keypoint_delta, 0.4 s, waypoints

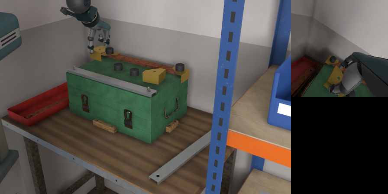R -179 394 1179, -12 98 15, 65 -3 76, 38, tips 15 10 124, 15 81 125, 6 44 65. Base. Camera 634, 0 46 89, 100 1 0

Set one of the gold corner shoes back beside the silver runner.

R413503442509500507483501490t501506500i500495500m500500500 B500500500
